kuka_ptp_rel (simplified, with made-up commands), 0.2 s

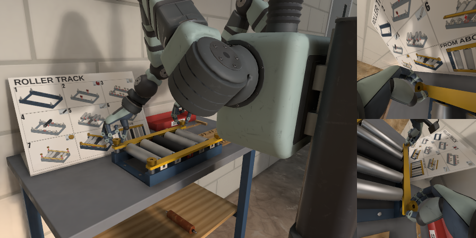R joints 136 12 -2 116 -25 0 -56, 474 -156 77, -2 0 -100, 65 76 -1, 19, tips 12 23 104, 20 55 105, 5 55 105, -8 35 47. L joints 133 -11 29 113 50 -6 64, 477 144 76, -1 1 -100, -65 -76 0, 19, tips 15 -23 104, 21 -54 105, 5 -55 105, -8 -35 48. Torso joints 712. Base. Camera -173 524 375, 67 -68 -29, -71 -71 2

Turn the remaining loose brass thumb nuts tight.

R: PTP_REL {A1 2.35, A2 -5.09, A3 4.97, A4 6.13, A5 13.83, A6 14.09, A7 26.59}
R: GRIP(3.8)
R: SET_thumb({thumb_x 0.1, thumb_y 2.4, thumb_z -1.7})
R: SET_index({index_x -0.5, index_y -2.1, index_z -1.1})
R: SET_middle({middle_x 0.1, middle_y -0.1, middle_z -1.0})
R: SET_ring({ring_x 0.0, ring_y 1.6, ring_z -1.5})
L: PTP_REL {A1 2.53, A2 5.95, A3 -3.72, A4 7.64, A5 -10.69, A6 16.54, A7 -21.34}
L: GRIP(3.3)
L: SET_thumb({thumb_x 0.3, thumb_y -4.5, thumb_z -3.0})
L: SET_index({index_x -0.5, index_y 2.8, index_z -1.1})
L: SET_middle({middle_x -0.3, middle_y 1.9, middle_z -0.8})
L: SET_ring({ring_x -1.1, ring_y -1.6, ring_z -1.5})
